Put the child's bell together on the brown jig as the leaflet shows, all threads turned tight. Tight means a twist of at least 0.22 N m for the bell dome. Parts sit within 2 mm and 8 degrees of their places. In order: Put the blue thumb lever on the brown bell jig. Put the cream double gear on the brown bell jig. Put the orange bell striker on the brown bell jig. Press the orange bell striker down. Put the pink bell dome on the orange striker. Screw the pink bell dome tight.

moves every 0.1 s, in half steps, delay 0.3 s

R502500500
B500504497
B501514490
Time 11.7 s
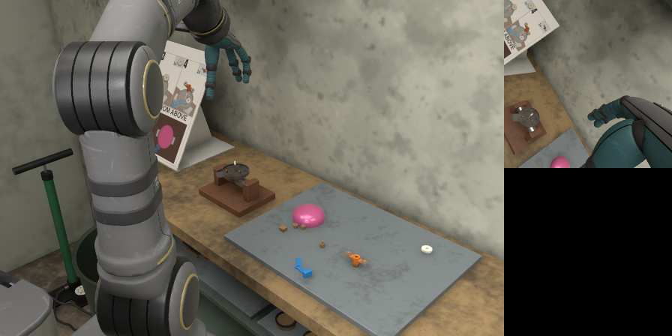C528 R484577472500600500553500585081t513490603i518589604m503590605e462541372

B502528479
B504542469
B506553461
B507561455
B507565452
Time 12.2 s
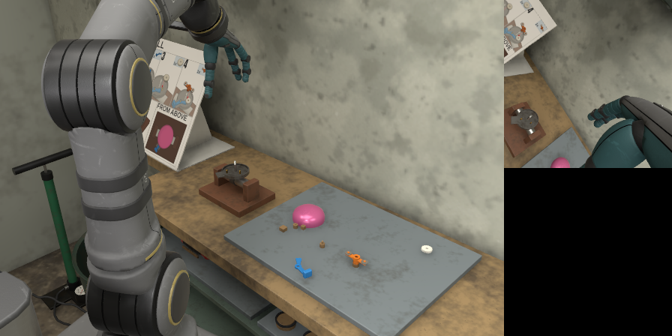C528 R482577477500600500558500581081t513490603i518589604m503590605e454541377

B507565452
B506562455
B506554460
B504544467
B503531477
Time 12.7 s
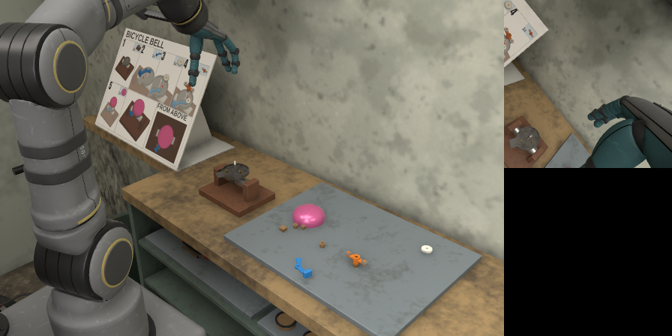C528 R476577491500600500570500572081t513490603i518589604m503590605e433541397

B501516488
hold
hold
hold
hold
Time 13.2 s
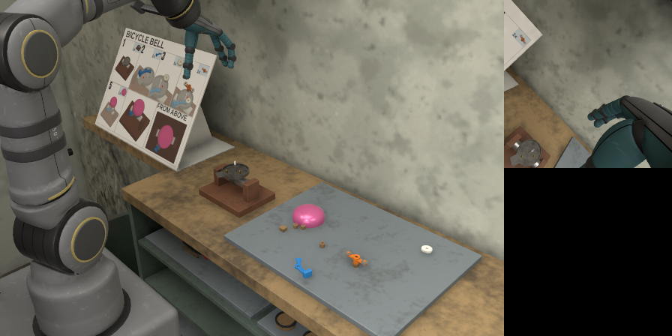C528 R475577497500600500575500567081t513490603i518589604m503590605e425541407

hold
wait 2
R502506500e500506500
R502520500e500522500
R502540500e500540500
R502556500e500552500
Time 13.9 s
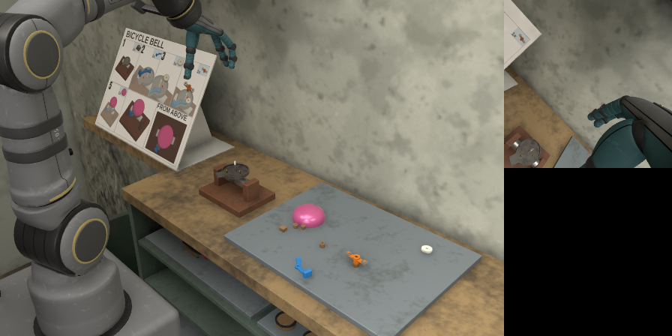C528 R475577497500600500575500567081t513490603i518589604m503590605e425541407

R502564500e500556498
R502564500e500556498
R502552500e500556500
R502534500e500544502
hold
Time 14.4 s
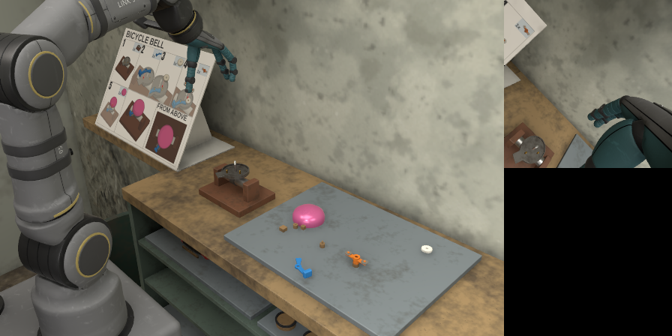C528 R475588498500600500575500567081t513490603i518589604m503590605e425551407

hold
hold
hold
Rm500498500
Ri498500500m500483498
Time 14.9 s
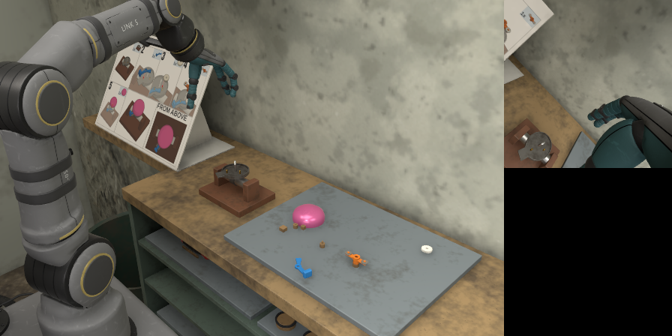C528 R475592498500600500574500567081t513490603i518589604m503590605e425556407

Ri496500500m500460486
Ri495500500m501452466
Rm502465461
Rm502485470
hold
hold
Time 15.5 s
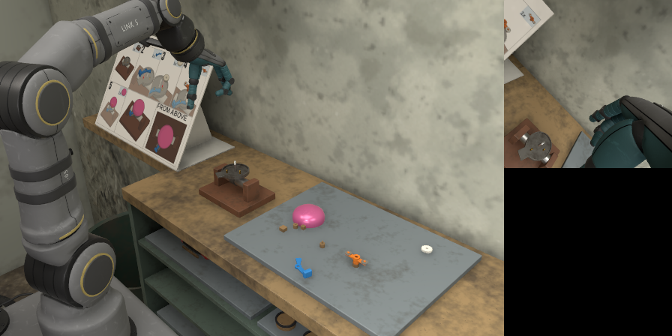C528 R475592498500600500575500567061t513490603i513588604m505538571e425556407

R513510482500490500500t500501500i500499500
R525524463500480500500t500506501i500494500
R542538439500468500500t500509499i500488493
R552548424500460500500t500512495i500489491
R557552416500454500500t500513488i500489487
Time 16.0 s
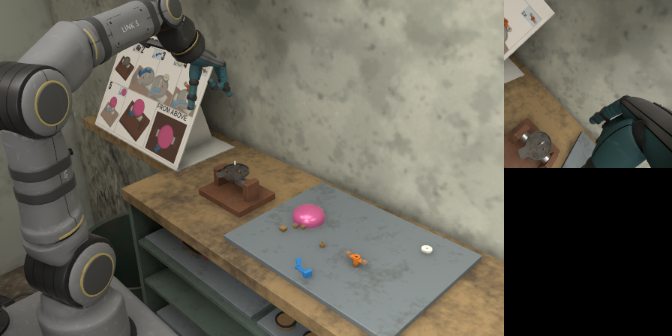C528 R477594494500600500570500571054t513493604i513583606m505537563e425556406

R559556414500452500500t500511488i501491491
R559556412500452500500t500511491i501490495
R561556412500452500500t500511496i501491499
R561556412500452500500t501510498i500495499
R561556412500450500500t500505499i500496500
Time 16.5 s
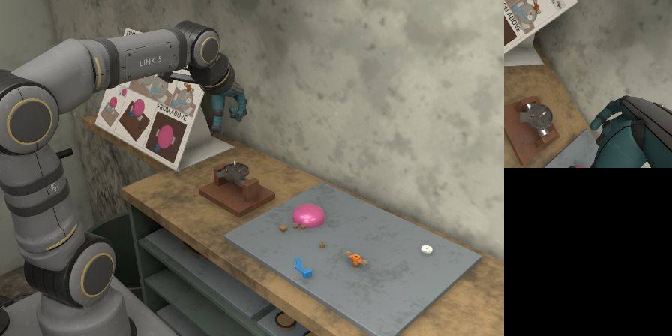C528 R487604479500600500547500588029t513509592i513566592m505537563e424557398

R561558412500450500500t500501500
R561558412500450500500
R561556412498450498500t500501500
R561556414498450498500t500500499i500498499
R559556412500452498500t501506498i501493497m500499498
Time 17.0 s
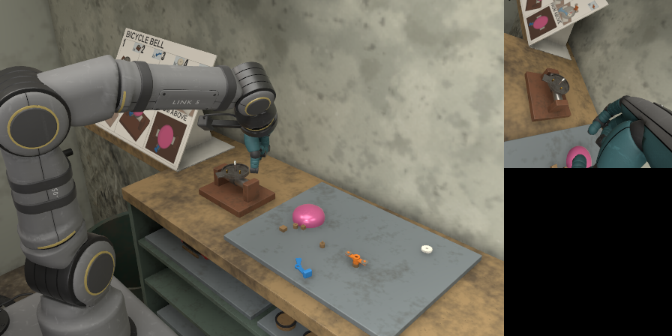C528 R499616461499600501514499599018t513518591i514559592m505537563e430557401

R559558414500452500500t500501500i500499500m500499500
R559560414500452500500t501501501i500502501
R557564416500450500500t500499501m500500501
R550574428500452500500
R538584445500456500500
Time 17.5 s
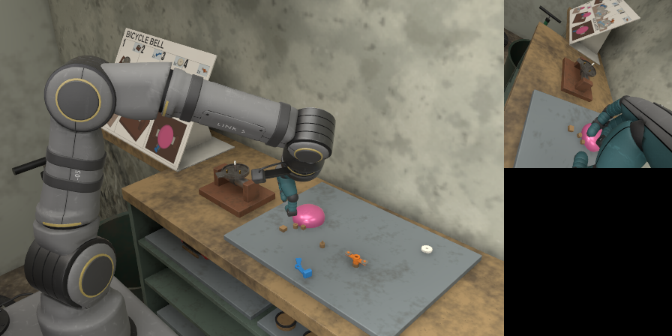C528 R511627443500600500480500598014t514520590i514557591m506536562e445560421

R523582465500468500500
R511570484e541534517
R504544494
hold
R500506500498500498500
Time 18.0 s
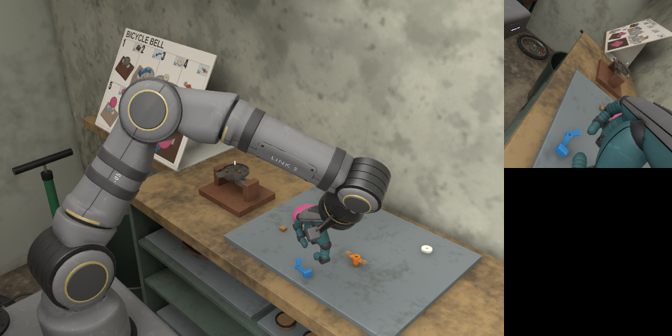C528 R519644432499600501454499589015t514520591i514559592m506536563e462571428

hold
hold
hold
R500502500
R498506500
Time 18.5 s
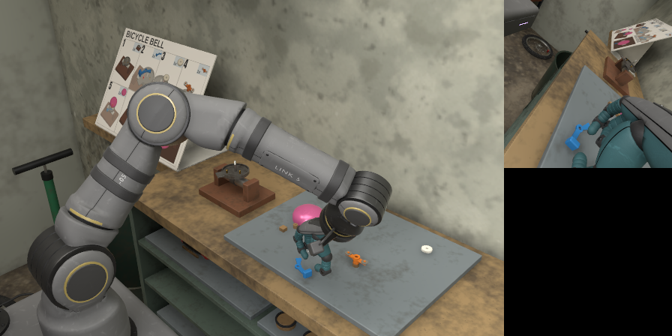C528 R519646432500600500453500588015t514520591i514559592m506536563e463572429

R496510502
R496512502
R496514502
R496514500
R496514500
R496514500
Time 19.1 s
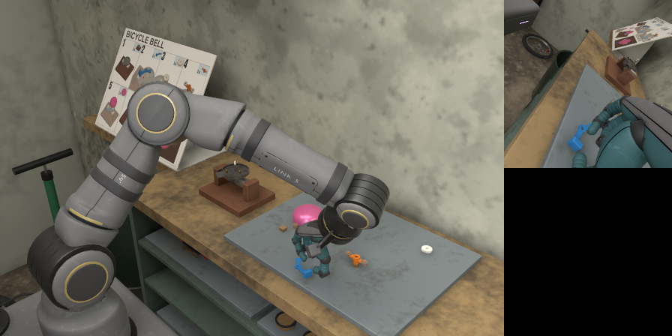C528 R518648433500600500453500589015t514520591i514559592m506536563e463572429

R496514502
R498512506
R498512508
R500512508
R500512508
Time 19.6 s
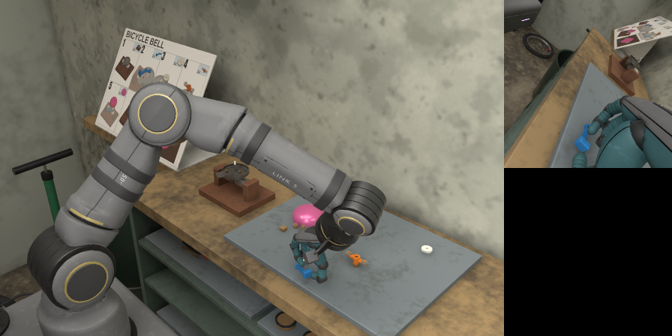C528 R517651433500600500453500589015t514520591i514559592m506536563e463572430

R502510508
R502510510
R502510510
R500510510
R500510510
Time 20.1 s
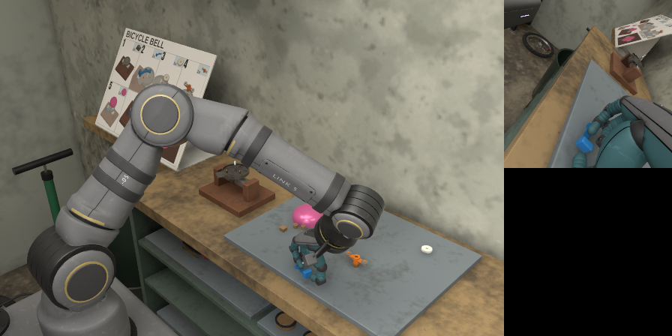C528 R517653435500600500453500589015t514520591i514559592m506536563e464573430

R500512510
R500498498i499501501
Ri499502502
Ri499503502
Ri499502501
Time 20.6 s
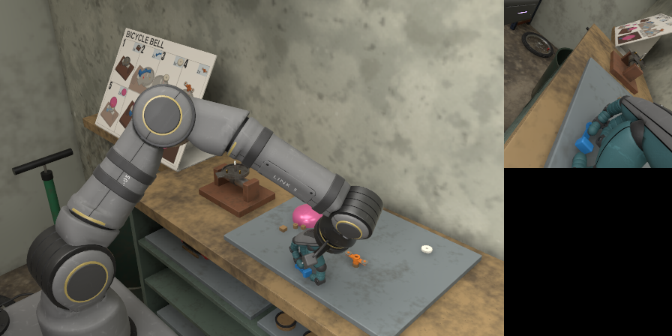C528 R517654436500600500453500588014t514520591i515557590m506536563e464574431

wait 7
Rt501505500i501495500
hold
Ri501495500
Ri500495500
Ri500495500
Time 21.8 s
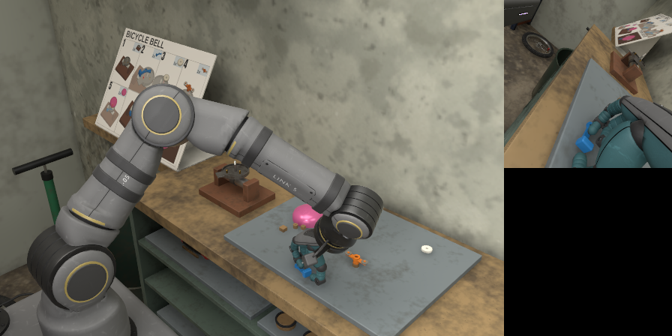C528 R517654436500600500453500589011t514523591i515556592m506536563e464573431

Rt499496500i500495500
Ri500495500
Ri501495500
Ri501495500
Ri500495500
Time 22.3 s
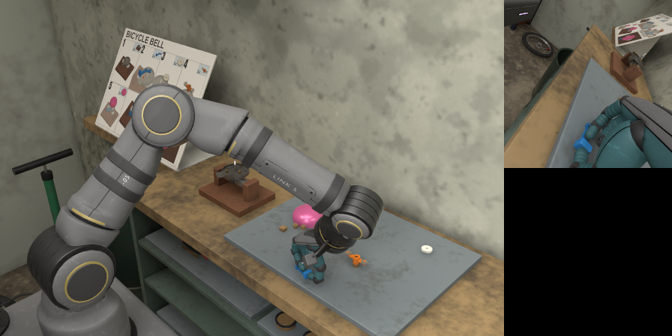C528 R517654436500600500453500589007t514523591i515550591m506536563e464573431

Rt500501500i500499500
Rt500504499i500498499m500500499
Rt501505499m500500497
hold
Rt501503499i501498499m500500497
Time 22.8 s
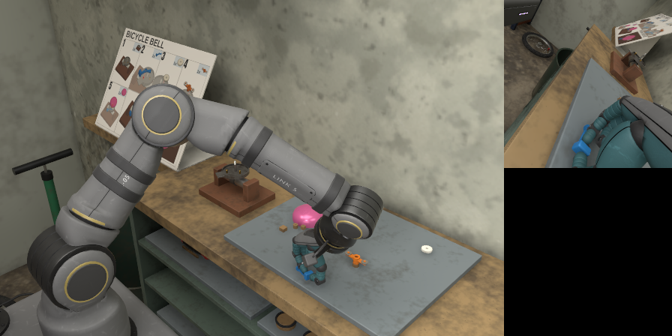C528 R517654436500600500453500589006t514522591i516544591m506536562e464573431

Ri500497499m500500497
hold
Rt500502500i500497499m500500498
Rm500500498
Rm500501498
